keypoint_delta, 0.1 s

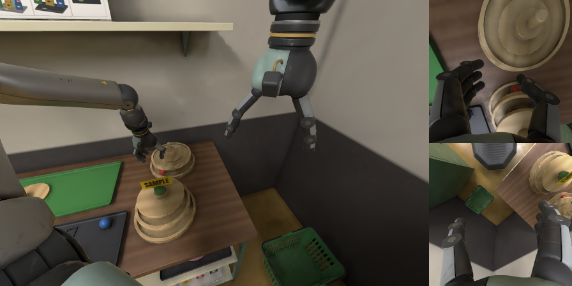R 105 167 254, 0 100 0, -91 0 41, 126, tips 0 -75 145, 23 74 147, 0 74 147, -23 74 147. L -278 464 523, 0 98 19, 100 0 -2, 63, tips 0 39 145, 23 -38 147, 0 -42 147, -23 -37 146. Base. Camera 606, 0 60 80, 100 0 0

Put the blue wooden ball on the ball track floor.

R501500500500501501500500501 L476501456492501498502501487t500501500i500499500m500502499r500499500 B500500500
